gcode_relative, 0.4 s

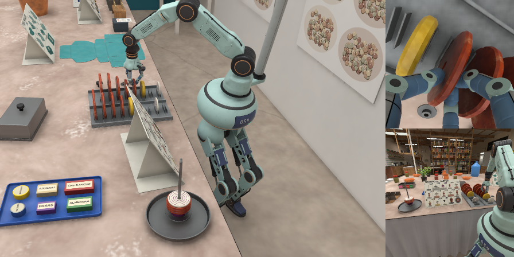R -445 -404 92, 0 1 -100, -35 -94 -1, 7, tips 0 -15 146, 7 6 145, -8 6 144. Base. Camera 1196 -1258 1060, -65 51 -56, 58 81 6

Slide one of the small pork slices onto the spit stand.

G91 G1 X7.8 Y-1.8 Z62.8 A-0.4 B0.3 C0.2 S0.0
M100 (thumb) 0.0 1.1 -0.5
M100 (index) 1.6 -1.9 0.6
M100 (middle) -0.4 -0.3 1.0
